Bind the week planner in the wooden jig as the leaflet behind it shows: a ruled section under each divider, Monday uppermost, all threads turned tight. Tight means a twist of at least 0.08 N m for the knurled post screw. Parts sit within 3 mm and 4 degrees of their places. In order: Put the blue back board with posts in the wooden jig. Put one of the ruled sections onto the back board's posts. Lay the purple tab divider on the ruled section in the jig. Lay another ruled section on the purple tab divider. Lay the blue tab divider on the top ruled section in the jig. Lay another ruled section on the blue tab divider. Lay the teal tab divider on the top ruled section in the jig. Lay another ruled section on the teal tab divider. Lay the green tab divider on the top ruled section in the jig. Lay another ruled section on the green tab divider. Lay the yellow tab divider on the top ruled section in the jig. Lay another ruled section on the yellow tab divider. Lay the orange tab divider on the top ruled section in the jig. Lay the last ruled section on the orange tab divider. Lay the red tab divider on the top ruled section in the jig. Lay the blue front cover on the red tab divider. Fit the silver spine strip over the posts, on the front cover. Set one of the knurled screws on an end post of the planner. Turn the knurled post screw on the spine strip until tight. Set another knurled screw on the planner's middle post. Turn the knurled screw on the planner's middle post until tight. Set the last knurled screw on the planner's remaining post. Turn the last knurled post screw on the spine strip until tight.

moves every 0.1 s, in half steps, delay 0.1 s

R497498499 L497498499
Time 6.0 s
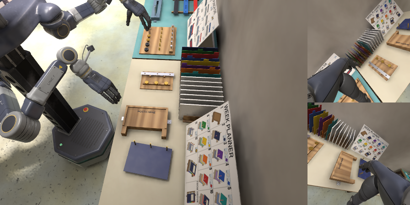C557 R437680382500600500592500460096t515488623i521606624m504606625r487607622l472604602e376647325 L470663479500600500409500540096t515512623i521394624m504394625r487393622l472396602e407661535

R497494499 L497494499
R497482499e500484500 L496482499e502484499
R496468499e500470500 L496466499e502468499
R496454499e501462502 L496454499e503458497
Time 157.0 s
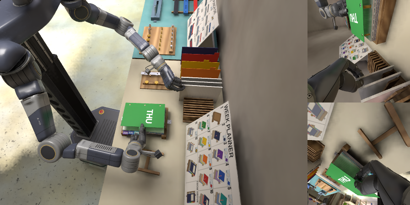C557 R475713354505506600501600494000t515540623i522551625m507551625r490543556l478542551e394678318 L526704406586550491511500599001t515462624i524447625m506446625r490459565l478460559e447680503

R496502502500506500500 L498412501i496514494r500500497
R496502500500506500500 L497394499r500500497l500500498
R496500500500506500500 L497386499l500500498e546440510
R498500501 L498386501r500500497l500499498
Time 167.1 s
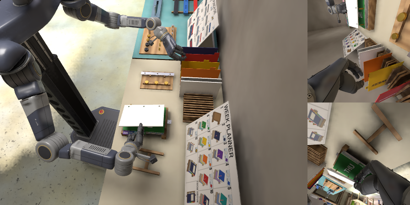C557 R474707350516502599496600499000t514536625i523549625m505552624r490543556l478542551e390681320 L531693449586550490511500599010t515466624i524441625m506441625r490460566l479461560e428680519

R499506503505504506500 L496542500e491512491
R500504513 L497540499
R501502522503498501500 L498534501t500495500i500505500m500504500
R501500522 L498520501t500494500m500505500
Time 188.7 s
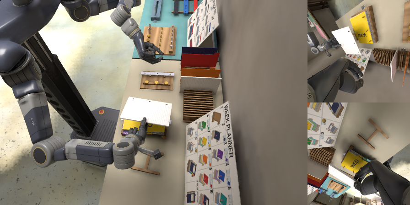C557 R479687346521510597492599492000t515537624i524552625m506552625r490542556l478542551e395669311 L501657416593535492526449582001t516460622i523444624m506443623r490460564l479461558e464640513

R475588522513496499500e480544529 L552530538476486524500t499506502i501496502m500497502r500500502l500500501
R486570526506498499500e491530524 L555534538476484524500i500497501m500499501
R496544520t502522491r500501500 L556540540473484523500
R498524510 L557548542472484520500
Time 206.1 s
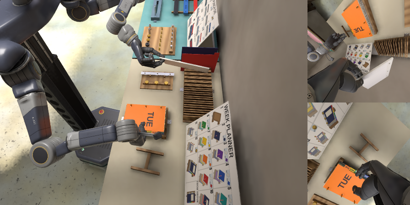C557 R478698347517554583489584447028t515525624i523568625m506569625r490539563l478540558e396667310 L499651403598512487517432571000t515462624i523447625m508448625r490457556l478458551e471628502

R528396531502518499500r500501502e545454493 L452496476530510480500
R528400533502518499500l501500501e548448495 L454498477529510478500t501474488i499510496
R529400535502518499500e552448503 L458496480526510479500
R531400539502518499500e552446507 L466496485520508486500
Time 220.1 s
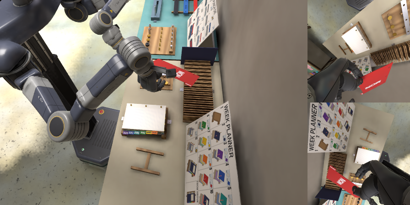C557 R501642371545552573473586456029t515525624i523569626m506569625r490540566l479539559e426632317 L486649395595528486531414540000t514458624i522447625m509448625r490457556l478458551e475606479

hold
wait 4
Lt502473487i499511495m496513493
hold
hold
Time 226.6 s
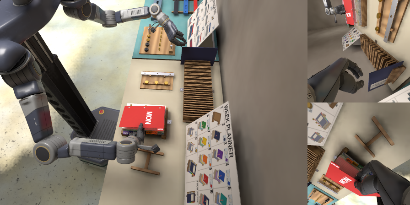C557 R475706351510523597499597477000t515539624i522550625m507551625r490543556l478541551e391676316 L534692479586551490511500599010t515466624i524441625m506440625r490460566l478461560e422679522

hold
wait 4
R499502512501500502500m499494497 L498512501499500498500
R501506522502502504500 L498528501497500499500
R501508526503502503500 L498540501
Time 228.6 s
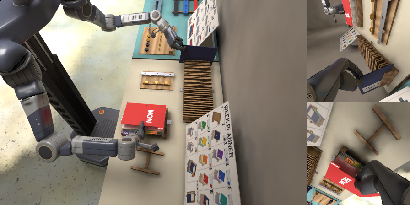C557 R475711356515521597494598480000t515539624i522550625m506551625r490543556l478541551e390680319 L534700478586550490511501599000t515459624i524447625m507446625r490460563l479461557e420683519

R500498500499496498500 L497396499e522458534
L497388499r500500497l500500498e527450534
R498498501500496500500 L497386499l500500498e528446533
L497384499r499500497l500500498e531442530
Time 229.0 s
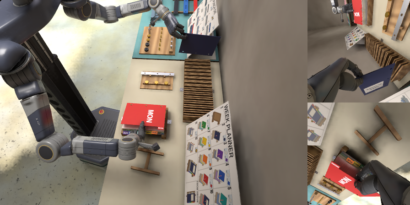C557 R475711356513521597496598479000t515539624i522550625m506551625r490543556l478541551e391680319 L534677479586551490511501599000t515459624i523447625m509446625r491460560l479461554e424674526

L497390499e531442525
L497410499e526450519
L497434499499502498500r500499499l500499499e519460513
L497464499e511480506
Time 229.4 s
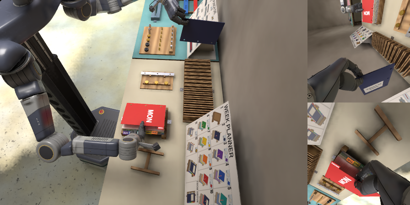C557 R475711356512521597495598479000t515539624i522550625m506551625r490543556l478541551e391680319 L534656478586551490511501599000t515459624i523447625m509446625r490460558l479460552e430662532

L497488499m496514492l500499499
Lr500499499l500499499
L498498501
hold
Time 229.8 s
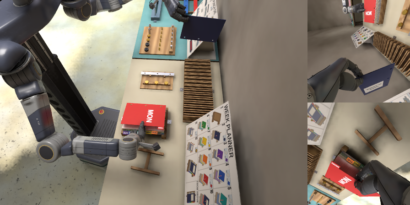C557 R475711356512521597495598479000t515539624i522550625m506551625r490543556l478541551e391680319 L534654478586550489512501599000t516459624i523447625m509446625r490459557l478459551e431659533

Lt503474488i498512495r500498499
R498500501497500499500t501509497i499495498m500497499 L493498494501500497500
R499500503492498497500t501500500i500499500m500499500 L486498480505502496500
R499498503484496499500t500499500i500501500m500501500 L474498459514504491500
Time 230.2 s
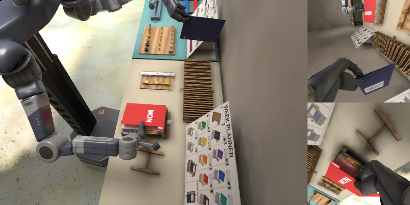C557 R475711356512523597496597478000t515539624i522551625m506551625r490543556l478541551e391680319 L534654478586549489512500599000t516459624i524447625m509446625r490457556l478459551e431659533

R499496503472498502500t500498500i500503500m500503500 L459496435521508488500
R497498499466498502500t500497499i500505500m500504499e512476483 L450494420526510486500e506478508
R497502493464500503500t500495500i500508500m500507500r500499502l500499501 L445496413530512484500e514468507
R497504484469500503500t500497500i501506500r500498504l500498505 L444496411530512484500e525466502
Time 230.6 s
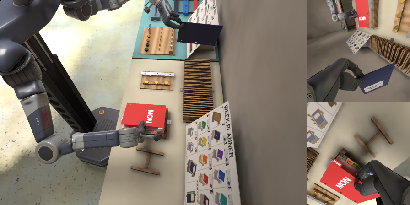C557 R475712356510543590495590458004t515536623i522555625m506555625r490543556l478541551e393677316 L526653463590543492517482597000t516459624i524447625m509446625r490457556l478459551e431657534

R496506478479500503500t500499501r500499503l500499504 L443496410529512482500m496515491e539464493
R495504469489500501500t500493500i501509500m500509500r500499506 L444496407529512482500e551460487
R493500461t500492500i500509500m500509500l501499503 L445496409530512484500
R497476464500502500500t500493500r500499505 L444494411530512484500t504474487m500513492
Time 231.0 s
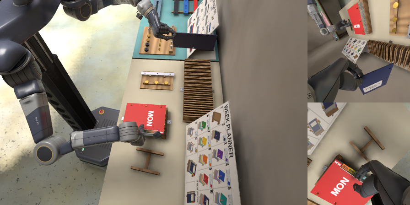C557 R475713350510555583494584445019t515530624i523564625m506564625r490541562l478540555e394673314 L514652443594533493522458588000t515459624i524447625m505447625r490457556l478459551e439649533

R505442478502508499500i500503500m500503500r500500502l501499503 L444496411529512482500
R515414493502512499500r500500502 L444496411529512482500
R521402512502514499500l500500502e533460485 L444496411530512484500m496514492
R526398523502516499500e538454487 L446496412530512484500
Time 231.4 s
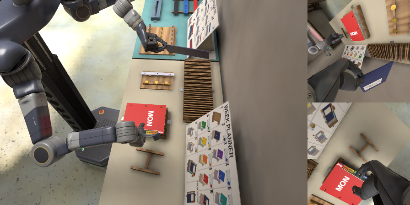C557 R477700346515554583491584447028t515525624i523569625m506569625r490540566l479539558e395669311 L503651424597523491522437574000t517459624i524446625m509447625r490457556l478459551e456639522

R527398530502518499500e543456493 L446496412529512482500
R528398531502518499500e547456498 L446496415529510482500m499513493
R529400535503518501500e551452501 L446496417528510485500
R530402537502518499500e549436497 L455496431525508486500
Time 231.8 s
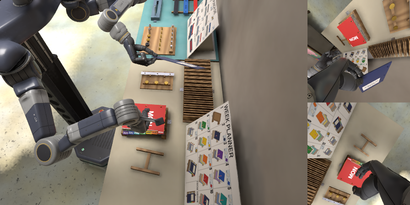C557 R484678352526553580484585449029t515525624i523569625m506569625r490540566l479539560e404659309 L491650405598513487519419556000t516459624i524446625m504447625r490457556l478459551e473626497

R532402540502518499500e545424497 L468496453517506490500t503473487m502511494
R533404544502518499500e547428507 L480498476509504496500
R535406548502518499500 L492498493
R538412553502516499500
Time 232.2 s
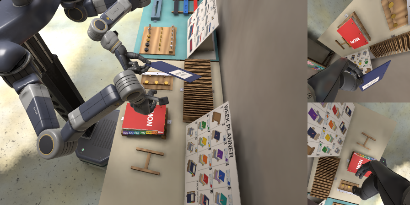C557 R492657360537553576477585453029t515525624i523569625m506569625r490540566l479539560e414644309 L486650395598510484516413546000t516459624i524446625m505448625r490457556l478459551e477620478

R538424555502514499500
R530444546502510499500
R515470528
R506490513501502497500 Lt501473487
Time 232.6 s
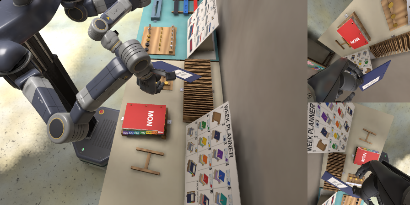C557 R500642371544552573473585456029t515525624i523569625m506569625r490540566l479539560e426633317 L486650395598510484516413546000t516459624i524446625m505448625r490457556l478459551e477620477

hold
L496500500499500498500
hold
R496498502
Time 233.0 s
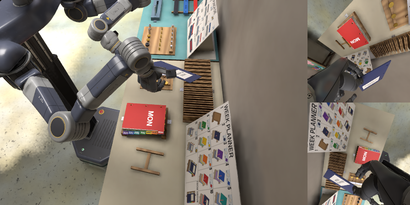C557 R501642371545551573473586456029t515525624i523569625m506569625r490540566l479539560e427633318 L486650395598509484516413546000t516459624i524446625m505448625r490457556l478459551e477620477

L499498503
hold
hold
hold
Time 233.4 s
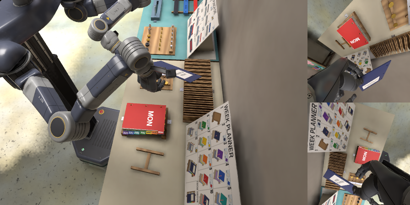C557 R500642371545551573473586456029t515525624i523569625m506569625r490540566l479539560e427633317 L486650395598509484516413546000t516459624i524446625m505448625r490457556l478459551e477620478

hold
hold
R502502510499502498500 L497500503
R507506519498502496500t500504500i500496500m500496500
R512512530496504495500e509498509 Lt500473487i496513494
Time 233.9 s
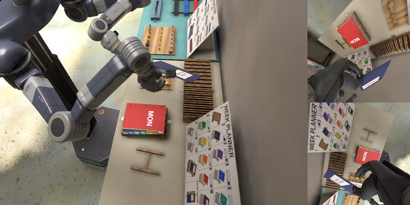C557 R501642372546551573473586456029t515525624i523569625m506569625r490540566l479539560e427633318 L486650395598509484516413546000t516459624i524446625m505448625r490457556l478459551e477620478

R514518535496504495500t500504500i500495500m500496500 L498498501
R515518533t500504500m500497500
R511514524t500503499r500500499
R507510515t500501500i500497500m500497500r500500499
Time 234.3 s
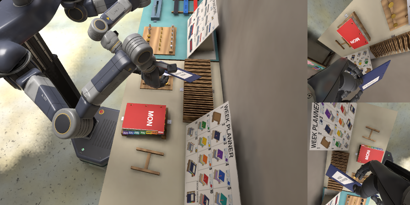C557 R504646378548552571475586455019t515530624i523563625m506564625r490540566l479539560e429633320 L486650395598509484516413546000t515459624i523446625m505448625r490457556l478459551e477620478

R501504506t500503500i500495500m500495500r499500500
R499500503t500502501r500500501
Rt500503500i500495500m500495500
Rt500504500i500495500m500495500
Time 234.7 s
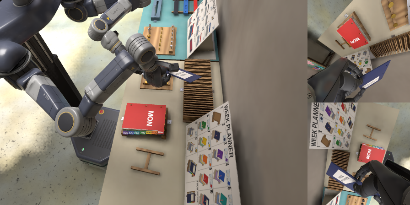C557 R506647380548552571475586455011t515533624i523559625m506559625r490540566l479539560e430634322 L486650395598509484516413546000t515459624i523446625m505448625r490457556l478459551e477620478

Rt500504500i500495500m500495500
Rt500504500i500495500m500495500 Lt500474487
Rt500504500i500496500m500496500 Lt499480491i498510496m500508496
Rt500501500i500499500m500499500 Lt500493498i500503499m500503499
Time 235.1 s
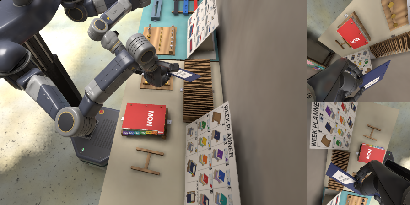C557 R506647380548552571475586455002t515537624i524553626m506554625r490540567l479539560e430634322 L486650395598509484516413546000t515459624i523446625m505448625r490457556l478459551e477620478

Rt501509497i499496498m499496498r500500498l500501499 Lt500501500i500499500m500499500
Rt502517493i498492496m499493495r500500497l501500497 Lt500502500i500498500m500498500
Rt502520491i498490495m499491494r500500497l501500497 Lt500502500i500497500m500496500
Rt502519492r500500497l501501497 Lt500503500i500496500m500495500
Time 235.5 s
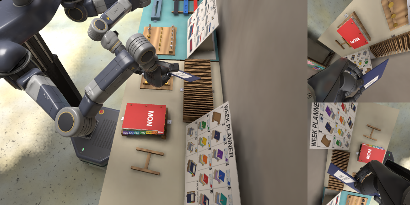C557 R506647380548552571475586455000t516538624i524552625m506552625r490540565l479539558e430634322 L486650395598509484516413546001t515462625i523445625m505446625r490457556l478459551e477620478

Ri497490496m499491495r500500497l501500497 Lt500505500i500494500m500494500r500502504l500500503
Rr500500497l500500498 Li500496500m501495500l500501503
Rm500491496r500500497l500500498 Lt500503500r500502507l501502506
Li501500500l500501503
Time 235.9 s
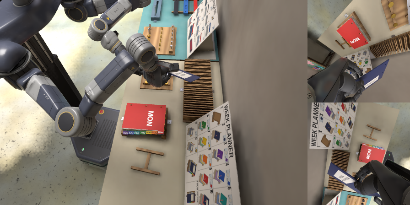C557 R506647380548552571475586455000t515539624i523552625m505552624r490540561l479539555e430634322 L486650395598509484516413546012t515466624i523439625m505440625r490459559l478459553e477620478

Rr500501497l500501498 L496500502r500500504
L495498503r500500502l500500502
R497500499 L490498502r500500502
R494500487r499501498l500501499 L474496505
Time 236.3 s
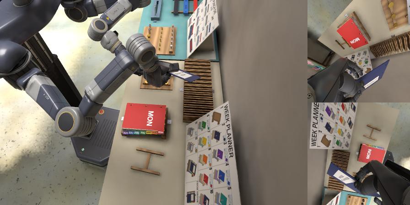C557 R506647380548552571475586455000t515539624i523552625m507552625r490541558l479540552e430634322 L486650395598509484516413546014t515467624i524439625m506439625r490460564l478460556e477620478

R490504469502500499500 L458496508501500502500r500500501l500500502
R480512441505496497500 L454498515498496505500
R471522417509490496500r500502499l500501499e448534454 L461502520494492511500e503504497
R462538407514486496500e434548451 L480512529491488519500e500514524
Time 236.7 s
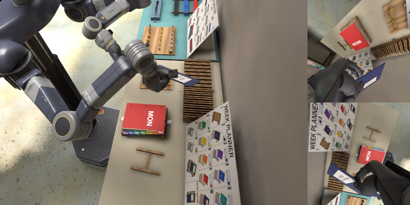C557 R504649373548550572476586456000t515539624i523552625m507552625r490542556l478541551e426637318 L479649397598511485517413547014t515468624i524439625m506439625r490460566l478460559e478620474

R454552413515482495500e429562460 L501518537488484526500l501501500
R449564427517478494500e428572472 L511522543487482530500
R447572438521476493500e428572482 L514526544487482530500t500505500i500495500m500496500
R445582448523474492500 L516528543487482530500t500513500i500487500m500487500
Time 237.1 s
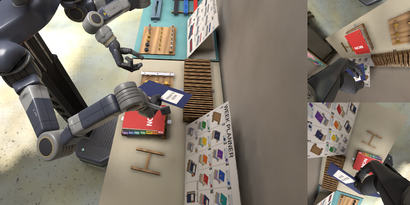C557 R494659355540540583485592463000t515539624i523552625m507552625r490543556l478542551e411649309 L477654405596528494526421556014t515468624i524439625m506439625r490460566l479461560e477625483

R445588457521474493500 L515528542486482531500t500520500i500480501m500480501
R445594472521474493500 L516532543486482531500t500525500i500476501m500476501
R451600485521476493500 L516534543487482530500t500526500i500475500m500474500
R460602503517478494500e470552525 L516536543487482530500t500521499i500476498m500475499
